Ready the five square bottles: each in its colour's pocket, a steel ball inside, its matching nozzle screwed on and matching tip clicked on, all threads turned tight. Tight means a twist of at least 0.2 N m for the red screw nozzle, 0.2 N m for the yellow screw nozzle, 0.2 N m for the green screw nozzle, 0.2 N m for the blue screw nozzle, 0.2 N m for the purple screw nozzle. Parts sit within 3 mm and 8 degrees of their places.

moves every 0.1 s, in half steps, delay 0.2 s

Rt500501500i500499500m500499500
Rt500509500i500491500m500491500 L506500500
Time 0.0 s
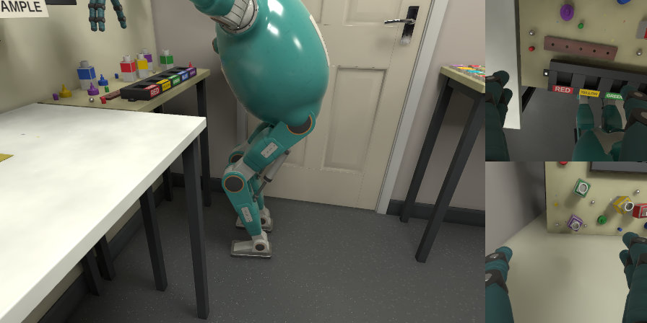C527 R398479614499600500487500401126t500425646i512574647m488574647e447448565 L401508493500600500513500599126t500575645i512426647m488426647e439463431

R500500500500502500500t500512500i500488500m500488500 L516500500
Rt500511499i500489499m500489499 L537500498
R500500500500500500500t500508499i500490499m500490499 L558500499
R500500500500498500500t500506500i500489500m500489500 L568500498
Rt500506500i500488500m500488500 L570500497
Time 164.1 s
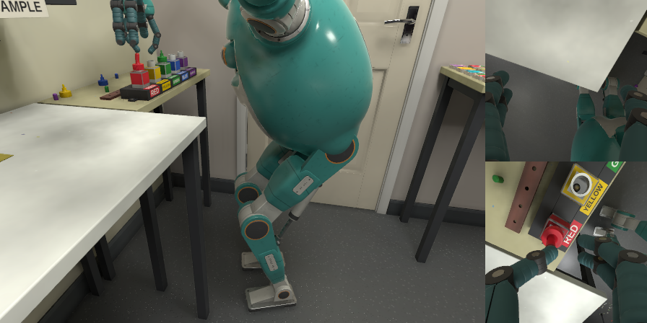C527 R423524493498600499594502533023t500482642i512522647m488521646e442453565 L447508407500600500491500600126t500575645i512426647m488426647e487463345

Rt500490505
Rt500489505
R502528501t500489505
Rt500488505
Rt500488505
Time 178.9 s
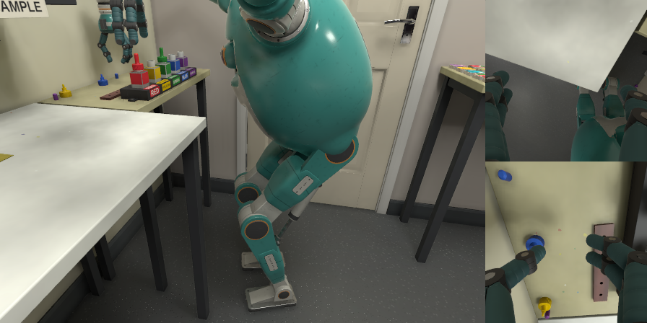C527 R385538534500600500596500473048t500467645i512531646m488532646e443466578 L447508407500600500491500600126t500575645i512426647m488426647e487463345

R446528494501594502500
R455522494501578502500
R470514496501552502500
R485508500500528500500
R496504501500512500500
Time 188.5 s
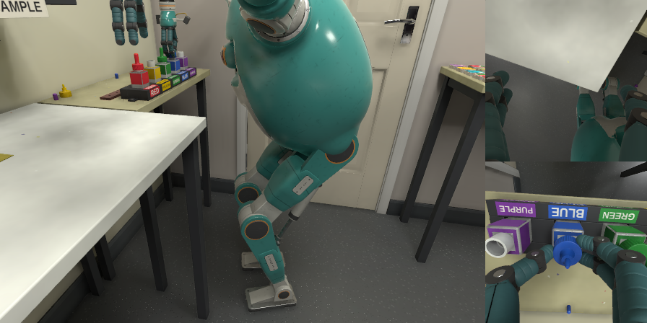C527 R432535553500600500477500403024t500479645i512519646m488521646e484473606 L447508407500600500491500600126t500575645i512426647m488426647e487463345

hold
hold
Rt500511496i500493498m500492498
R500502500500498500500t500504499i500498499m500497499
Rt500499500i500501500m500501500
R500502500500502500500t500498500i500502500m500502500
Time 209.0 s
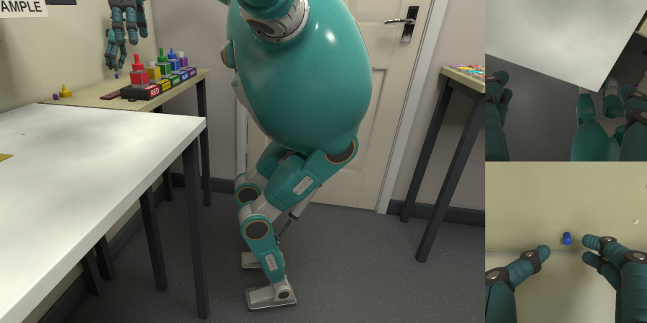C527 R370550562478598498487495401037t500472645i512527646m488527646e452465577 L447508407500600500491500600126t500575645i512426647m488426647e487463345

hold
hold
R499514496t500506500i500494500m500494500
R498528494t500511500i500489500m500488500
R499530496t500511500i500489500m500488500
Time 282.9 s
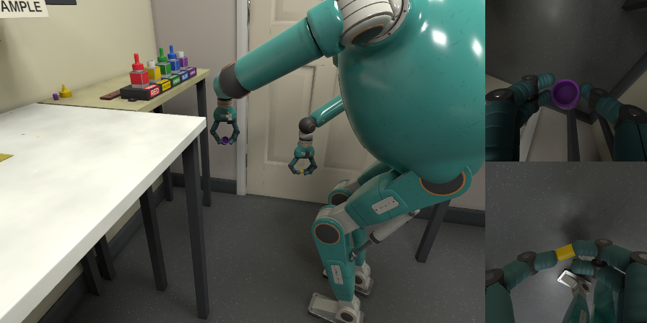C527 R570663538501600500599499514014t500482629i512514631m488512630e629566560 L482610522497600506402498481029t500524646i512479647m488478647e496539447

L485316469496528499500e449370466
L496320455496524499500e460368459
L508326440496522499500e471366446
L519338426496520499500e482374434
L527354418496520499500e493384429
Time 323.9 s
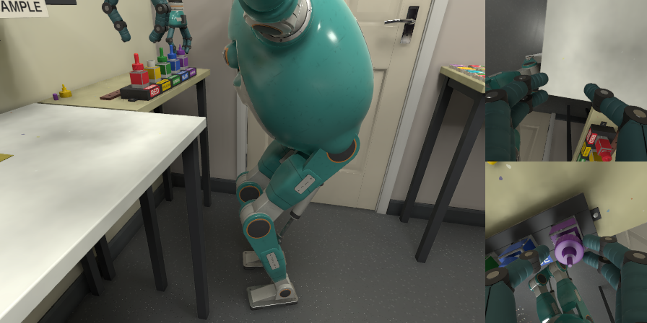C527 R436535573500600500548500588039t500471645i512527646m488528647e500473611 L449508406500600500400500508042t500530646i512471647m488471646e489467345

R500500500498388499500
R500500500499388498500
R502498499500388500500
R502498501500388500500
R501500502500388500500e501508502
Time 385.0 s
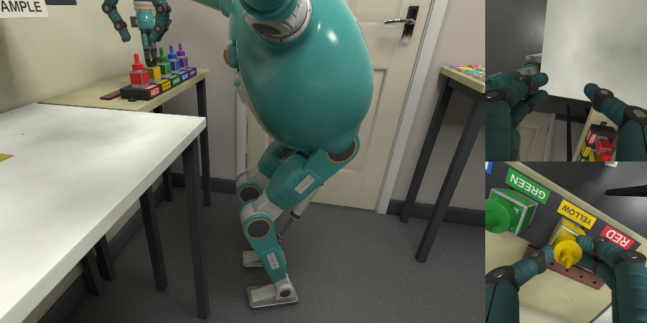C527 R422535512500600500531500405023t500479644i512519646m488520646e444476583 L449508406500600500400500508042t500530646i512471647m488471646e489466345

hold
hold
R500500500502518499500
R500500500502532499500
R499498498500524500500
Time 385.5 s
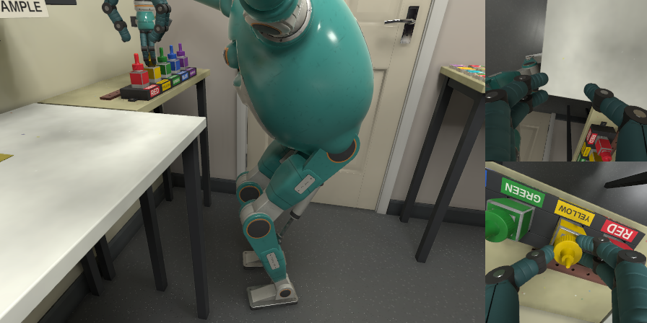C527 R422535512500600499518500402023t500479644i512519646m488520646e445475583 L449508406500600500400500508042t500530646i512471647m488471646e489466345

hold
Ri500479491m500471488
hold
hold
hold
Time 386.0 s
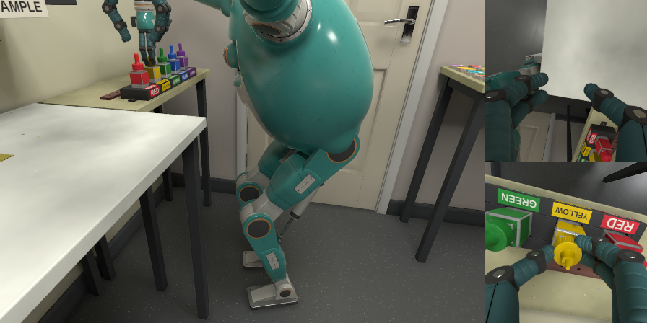C527 R422535512500600500505500400023t500479644i512517645m488521646e444475583 L449508406500600500400500508042t500530646i512471647m488471646e489466345

hold
hold
hold
hold
hold
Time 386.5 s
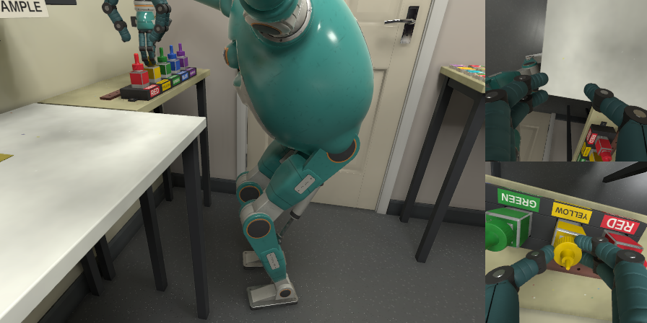C527 R422535512500600500505500400023t500479644i512517645m488521646e444475583 L449508406500600500400500508042t500530646i512471647m488471646e489466345

hold
hold
R500500500500518500500e501492498
R500500500500530500500e511458493
R498500501502524499500e510454491
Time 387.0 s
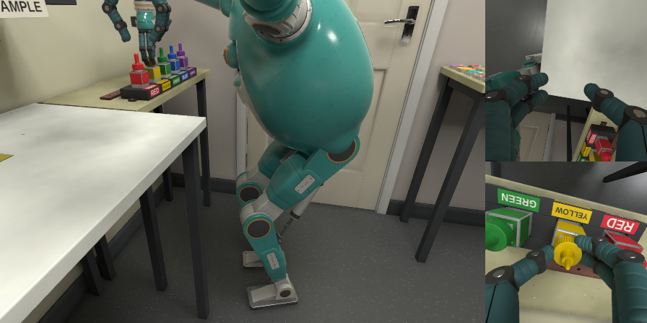C527 R422535512500600500505500400023t500479644i512517645m488521646e444475583 L449508406500600500400500508042t500530646i512471647m488471646e489466345

R498498501502512499500
Rt500531484i500482492m500470487
hold
Rt500527487i500484493m500474489
Rt500512496i500493498m500489497e502492499
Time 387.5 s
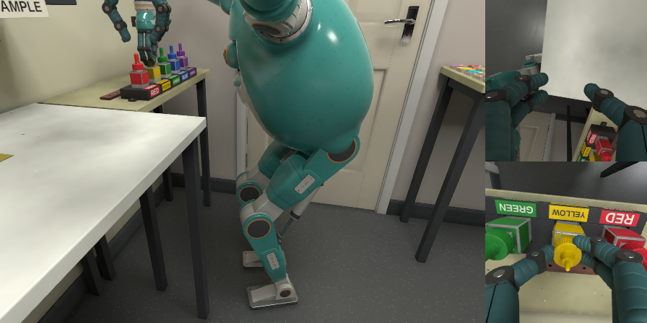C527 R422535512501600499491500400022t500479644i512516645m488521647e446468582 L449508406500600500400500508042t500530646i512471647m488471646e489466345

R497498503501506502500t500499500i500501500m500500501e505484496
Rt500498500i500502500m500501500e505484496
R498500501502502499500t500497500i500503500m500502500
Rt500497500i500505500m500503499
R500500500t500495500i500508500m500504499
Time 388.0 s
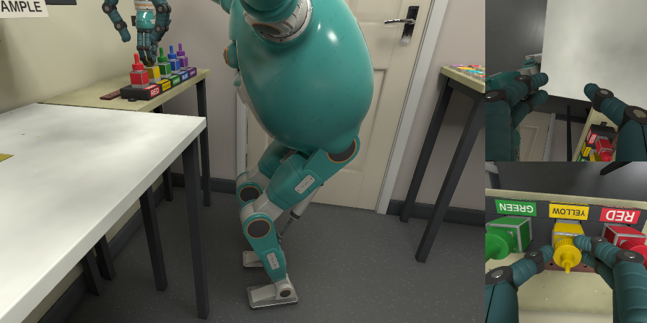C527 R422535512500600500489500401027t500477645i512517645m488524647e447466582 L449508406500600500400500508042t500530646i512471647m488471646e489466345

R501490502i500507501m500502500
R502478501t500498500i500505501m500501500
R502460499i500503501
R500442500
R497446503500496500500
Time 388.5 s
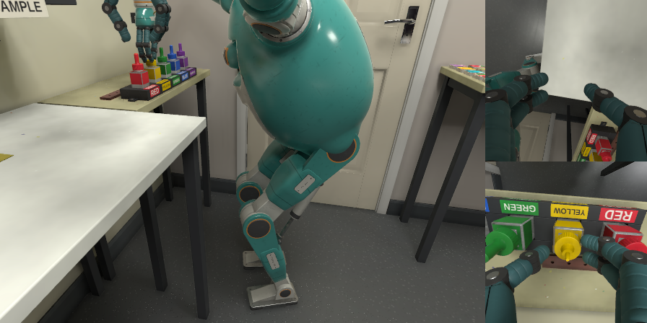C527 R422533512500600500489500401037t500472645i512525646m488527647e447465582 L449508406500600500400500508042t500530646i512471647m488471646e489466345

R496462507502492499500i500501500
R488478524510474497500
R477492544517454493500
R466508559522436490500e495506497
R459520571527424484500e493508498
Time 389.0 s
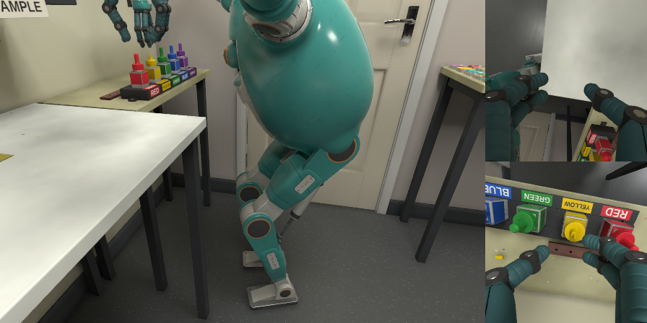C527 R420521516501600505504505400038t500472645i512527647m488527647e449462582 L449508406500600500400500508042t500530646i512471647m488471646e489466345

R458534576528418480500
R458548576527418476500
R458558576525420470500
R459560578526420466500
R459560578525422462500
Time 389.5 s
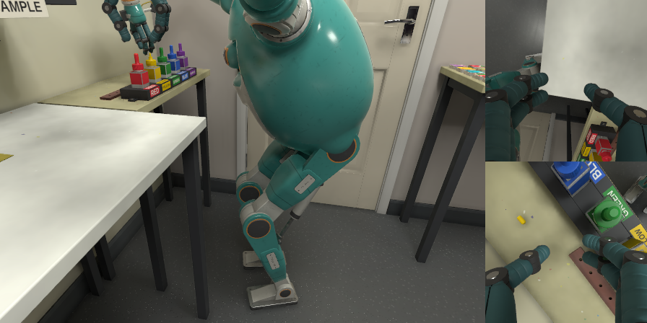C527 R409530537506595531571518432038t500472645i512527647m488527647e446466582 L449508406500600500400500508042t500530646i512471647m488471646e489466345

R458560576524424458500e483526490
R459558571521430457500e482524486
R461554569519436455500e481524484
R471542554515452463500
R482526534510468476500
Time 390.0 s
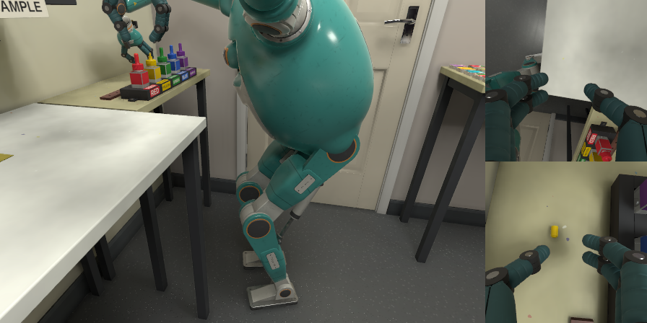C527 R399546559510582556599490496038t500472645i512527647m488527647e441475579 L449508406500600500400500508042t500530646i512471647m488471646e489466345

R492512515505484488500
R497504505
hold
hold
hold
hold
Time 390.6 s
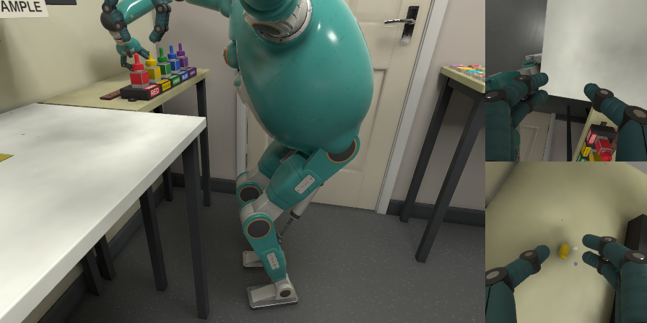C527 R395551566511577563595474515038t500472645i512527647m488527647e438478577 L449508406500600500400500508042t500530646i512471647m488471646e489466345

R502510501t500506501i500495500m500495500
R503520503t500510501
R502524508t500504500i500495500m500495500
R502520508t500505500i500495500m500495500
R502516506500502500500t500501500i500498500m500498500
R501512504t500508498i500495499m500495499
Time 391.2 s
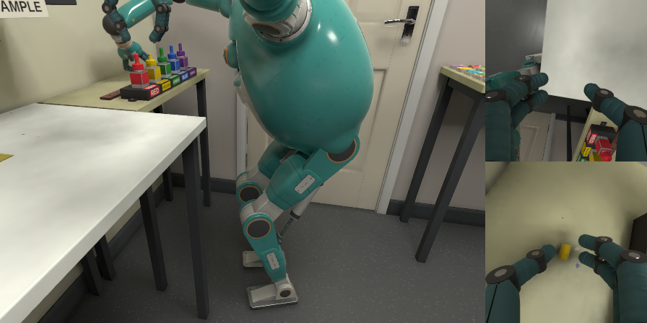C527 R395554567511577563595474515027t500479646i512523647m488523647e438480577 L449508406500600500400500508042t500530646i512471647m488471646e489466345

Rt500501500i500497500m500497500
R500504500t500506498i500495499m500495499
Rt500498500i500499500m500499500
Rt500497501
Rt500495502
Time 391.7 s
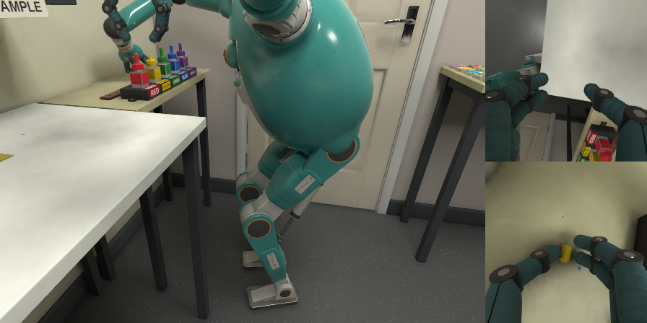C527 R396557567511577563596474514015t500485644i512516646m488517646e438481577 L449508406500600500400500508042t500530646i512471647m488471646e489466345

Rt500495502
Rt500501501i500497500m500497500
R498502501501500502500t500503501i500496501m500496501
Rt500504500m500496500
Rt500500501i500499500m500499500
R501500502499500498500t500504499i500497499m500497499
Rt500505498i500496498m500496498
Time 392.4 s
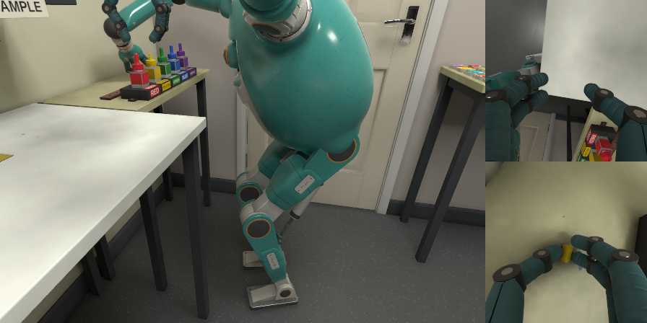C527 R395557567511577563596475514010t500487645i512513647m488513647e438481577 L449508406500600500400500508042t500530646i512471647m488471646e489466345

Rm500496499
Rt500502499
Rt500501500i500500501m500498499
R500496500m500498499
R500492500
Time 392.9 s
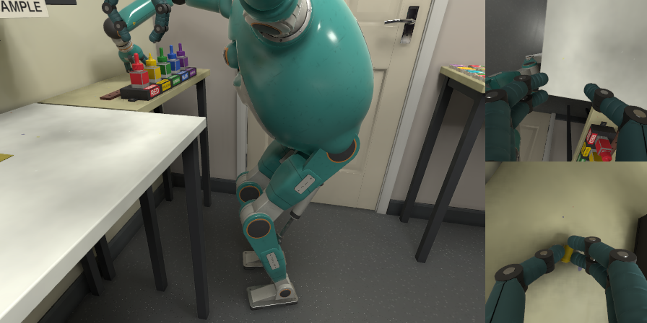C527 R396557568511577563596475514004t500490644i512510645m488512646e438481577 L449508406500600500400500508042t500530646i512471647m488471646e489466345

R500488500
R500488500
R500492500i500499499
Rm500497499
hold
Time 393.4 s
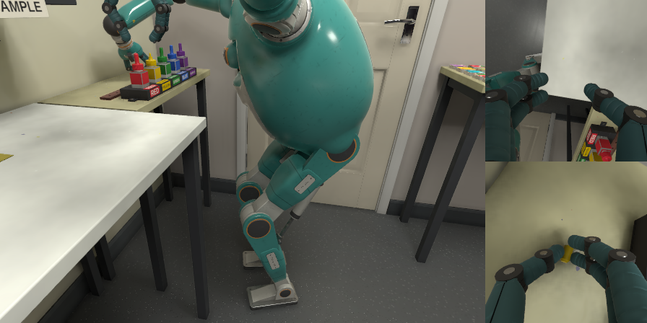C527 R396555568511577563596475514005t500489645i512510646m488512646e439480578 L449508406500600500400500508042t500530646i512471647m488471646e490466345

hold
Rt500502499
hold
R500502500
hold
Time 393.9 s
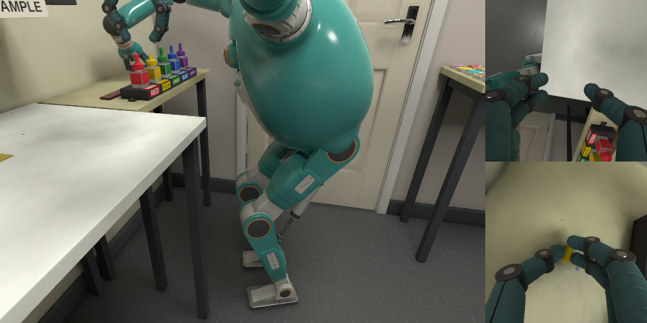C527 R396555568511577563596475514004t500489645i512509645m488512646e439480578 L449508406500600500400500508042t500530646i512471647m488471646e489466345

hold
Rt500502499i500499500
hold
Ri500503500m500497499
Ri500502500
Ri500503501
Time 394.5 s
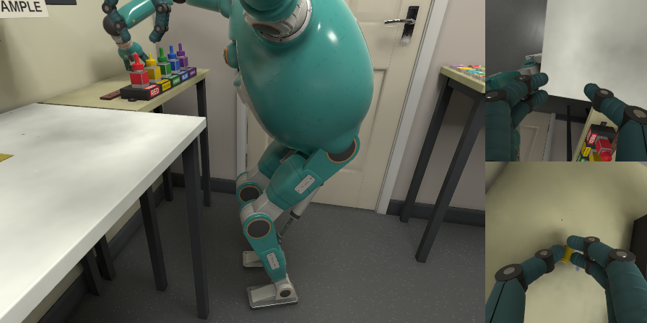C527 R396555568511577563596475514004t500490644i512509645m488512646e439480578 L449508406500600500400500508042t500530646i512471647m488471646e489466345

Ri500504501
hold
Ri500503500
Ri500503500
Ri500504501
hold
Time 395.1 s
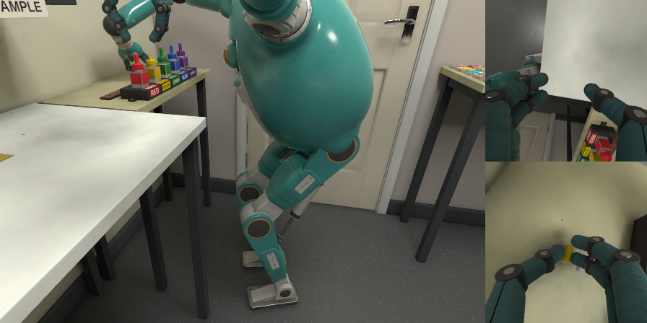C527 R396555568511577563596475514006t500490644i512514646m488512646e439480578 L449508406500600500400500508042t500530646i512471647m488471646e489466345

hold
R500494500
R500490500
R503488495497498497500
R506488486492494492500
R510480475481492484500
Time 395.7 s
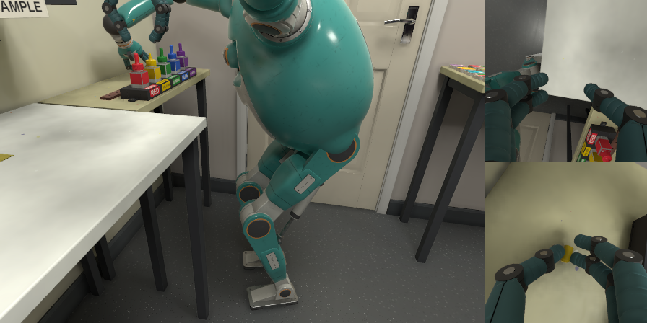C527 R396554568511577563596475514008t500490644i512518647m488512646e439480578 L449508406500600500400500508042t500530646i512471647m488471646e490466345

R514472467473490478500
R518468460468486475500
R519468457466484474500
R519468457464484475500
R519468457465484477500
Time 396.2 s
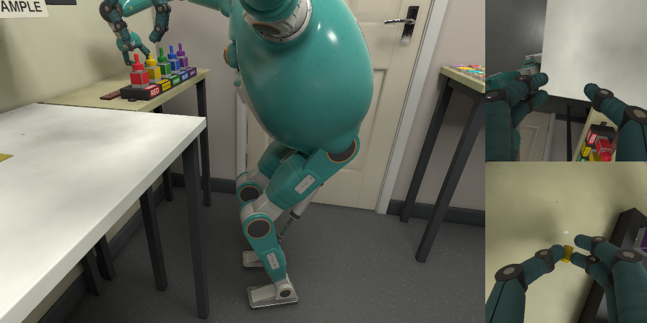C527 R398549561517584551590466526008t500490644i512518647m488512646e441477580 L449508406500600500400500508042t500530646i512471647m488471646e489466345

R519468457463484477500
R518468458463482479500
R518468458462482481500
R519468457462484481500e505492503
R519470457462484481500
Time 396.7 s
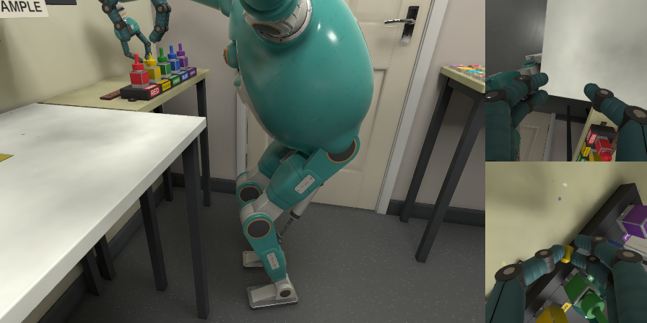C527 R404539547532592521574462556008t500490644i512518647m488512646e443476581 L449508406500600500400500508042t500530646i512471647m488471646e489466345

R519470457460482484500
R519470457459484486500
R519470457459484486500
R519470457459484488500
R519470457458484491500
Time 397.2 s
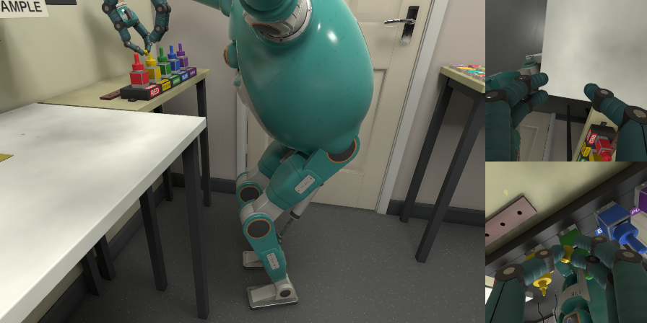C527 R410530534544589493558478579008t500490644i512518647m488512646e444475583 L449508406500600500400500508042t500530646i512471647m488471646e489466345

R519472457456486491500
R519474457456486491500
R519482457459488493500
R518492460459488495500
R514504469468492496500e502514506
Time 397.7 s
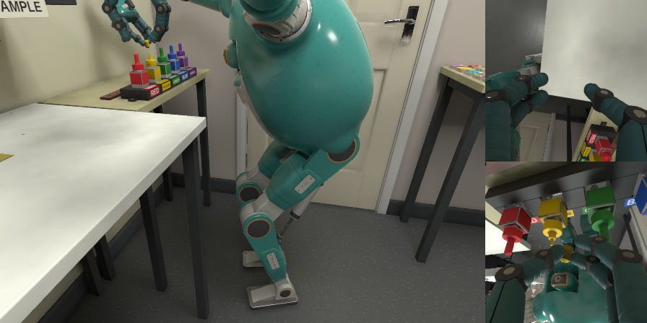C527 R415521522555577466544508589008t500490644i512518647m488512646e444479584 L449508406500600500400500508042t500530646i512471647m488471646e489466345

R511516478477496498500
R505520488487498499500
R501520496496498499500
R499512498
R500506500
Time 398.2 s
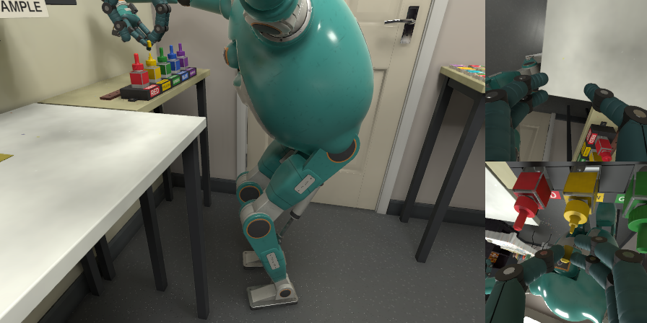C527 R419523514559564452538530587008t500490644i512518647m488512646e444483586 L449508406500600500400500508042t500530646i512471647m488471646e490466345

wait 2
Ri500502499
Ri500503500
Ri500503500
Ri500504501
Ri500504501
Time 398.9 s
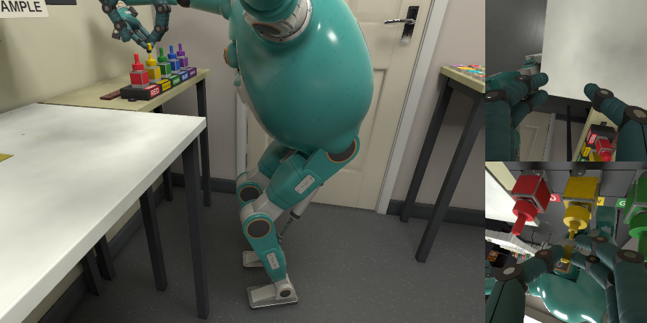C527 R419524513560564452538531587009t500490644i512519647m488512646e444484586 L449508406500600500400500508042t500530646i512471647m488471646e489466345

Ri500504500
Ri500503500
hold
hold
Ri500504500
hold
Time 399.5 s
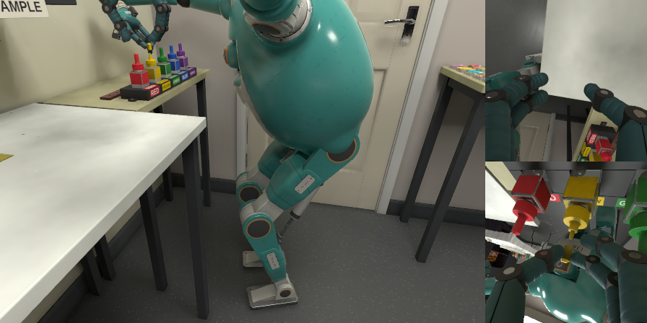C527 R419524513560564452538531587012t500490644i512525647m488512646e444484586 L449508406500600500400500508042t500530646i512471647m488471646e490466345

Ri500504500
Ri500504500
Ri500504500
Ri500504500
Ri500504500
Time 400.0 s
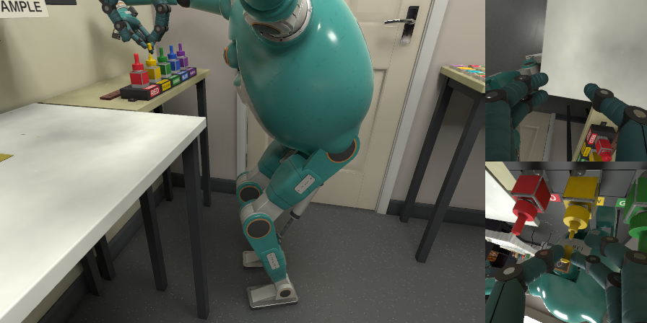C527 R419524513560564452538531587014t500490644i512529647m488512646e444484586 L449508406500600500400500508042t500530646i512471647m488471646e490466345

hold
hold
R500502500497500505500
R498504501496500509500
R498506501498500507500
R500508500499500502500
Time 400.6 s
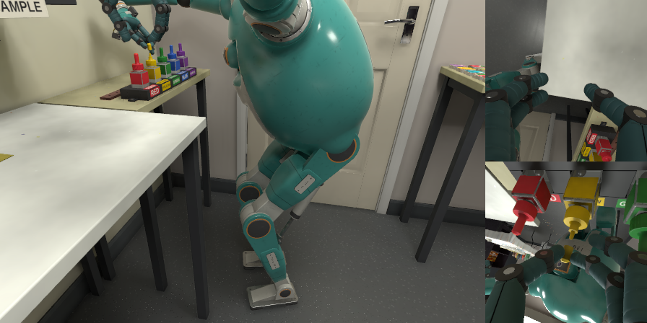C527 R419524513559564452538531587016t500490644i512534647m488512646e444484586 L449508406500600500400500508042t500530646i512471647m488471646e489466345

R500508500
R500506500
hold
hold
hold
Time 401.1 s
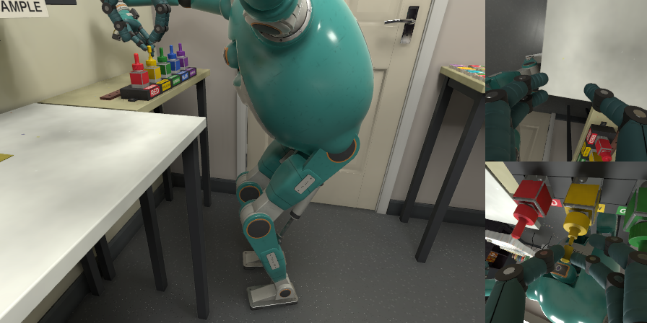C527 R418526513557566450536534587017t500490644i512534647m488512646e445484587 L449508406500600500400500508042t500530646i512471647m488471646e489466345

R501504502
R499508502
R498510501
R500510500
R500510500
R500508500
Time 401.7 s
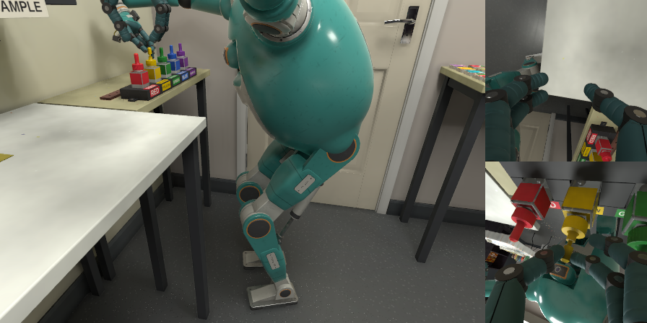C527 R418528514557566450536534587017t500490644i512534647m488512646e445485587 L449508406500600500400500508042t500530646i512471647m488471646e490466345

hold
hold
hold
Rt500501500i500502500m500498500
Rt500499500i500501500m500499500
